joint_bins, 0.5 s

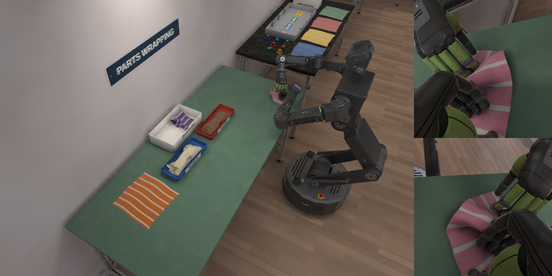R joints 68 31 -63 73 104 -96 -85, 481 -136 18, 0 0 -100, -57 82 0, 31, tips 15 24 124, 21 70 125, 4 70 125, -13 70 121, -28 73 109. L joints 67 27 -79 119 46 -73 45, 401 -30 19, 0 0 -100, -71 71 0, 31, tips 15 -24 124, 21 -70 125, 4 -69 125, -12 -71 122, -28 -73 109. Torso joints 344. Base. Camera -4 1684 1407, 37 -58 -73, -85 -53 -1

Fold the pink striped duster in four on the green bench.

126 127 127 126 127 129 125 83 128 128 128 128 128 128 128 128 128 128 128 128 128 128 128 125 128 126 126 125 130 127 84 128 128 128 128 128 128 128 127 128 128 128 128 128 128 128 128 128 128 128
